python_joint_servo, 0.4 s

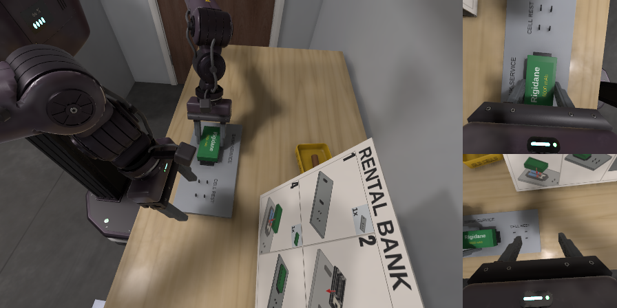R joints 116 71 -122 123 -66 -13 -40, 459 -289 124, 34 0 -94, 0 -100 0, 76. L joints 75 15 -90 84 -66 -6 -115, 466 -76 34, 0 -34 -94, -100 0 0, 56. Torso joints 707. Base. Camera 575 -465 545, -7 56 -82, 99 12 -1
right.servo_j([2.018, 1.234, -2.135, 2.155, -1.148, -0.227, -0.706])
right.gripper.move(0.076)
left.servo_j([1.303, 0.263, -1.565, 1.466, -1.151, -0.111, -2.011])
left.gripper.move(0.056)
torso.move(0.707)
base.move(0.000, 0.000, 0.000)

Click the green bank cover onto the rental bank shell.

right.servo_j([2.023, 1.240, -2.133, 2.165, -1.155, -0.228, -0.701])
left.servo_j([1.311, 0.263, -1.561, 1.482, -1.168, -0.113, -1.992])
left.gripper.move(0.046)
